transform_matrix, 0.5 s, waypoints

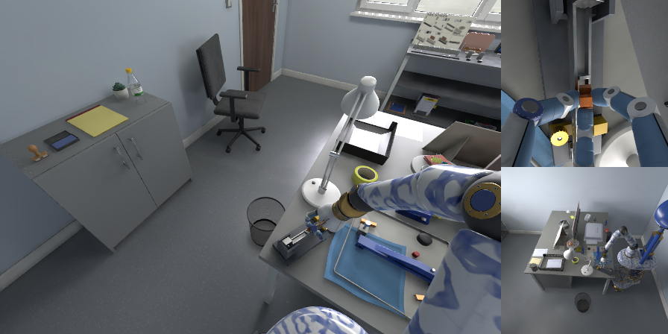R 443 197 78, 0 34 -94, 83 53 19, 10, tips 0 -12 147, 14 7 147, -10 6 146. Base. Head 31 46. Camera 9 193 764, 59 36 -72, 52 -85 0
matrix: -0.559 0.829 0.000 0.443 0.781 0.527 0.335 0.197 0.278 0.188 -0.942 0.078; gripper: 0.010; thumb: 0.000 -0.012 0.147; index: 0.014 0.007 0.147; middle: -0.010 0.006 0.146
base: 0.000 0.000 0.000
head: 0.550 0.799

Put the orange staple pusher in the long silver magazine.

matrix: -0.559 0.829 0.000 0.442 0.781 0.527 0.335 0.196 0.278 0.188 -0.942 0.071; gripper: 0.000; thumb: 0.001 -0.001 0.141; index: -0.001 -0.004 0.137; middle: 0.001 0.001 0.140
